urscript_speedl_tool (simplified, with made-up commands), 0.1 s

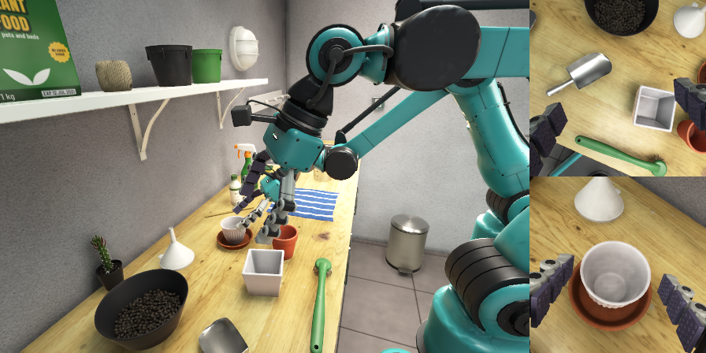R -94 391 668, -77 62 -15, -19 0 98, 89. L -29 213 374, -45 89 7, -27 -21 94, 107. Camera 470, -2 37 93, 100 5 0

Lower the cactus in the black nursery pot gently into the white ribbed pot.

right: speedl(in_tool([-0.048, 0.062, -0.213, -0.08, -0.01, 0.06]), a=5)
right: rq_move(60)
left: speedl(in_tool([0.105, 0.098, 0.178, -0.08, 0.31, 0.31]), a=5)
left: rq_move(24)
